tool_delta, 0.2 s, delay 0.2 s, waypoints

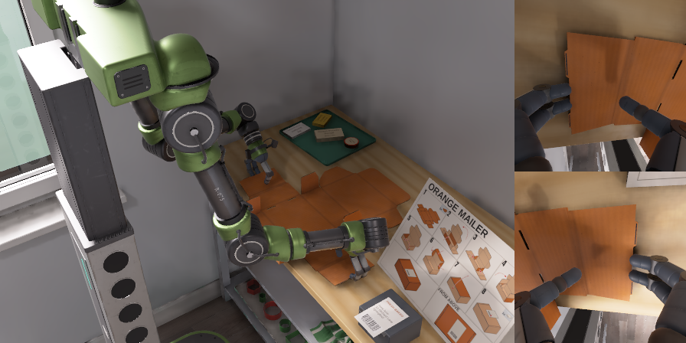R 183 1275 1219, -8 98 15, 49 17 -85, 61, tips 0 -33 129, 12 45 133, -12 45 132. L -57 1276 1632, 9 99 -14, 51 -17 -85, 60, tips 0 33 130, 12 -44 132, -12 -44 132. Base. Camera 1296, -4 60 80, 100 6 0

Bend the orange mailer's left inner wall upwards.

R500437471531500500486t500500500i500487498m500485498 L499564473470500500487t500500500i500512499m500512499 B501500500
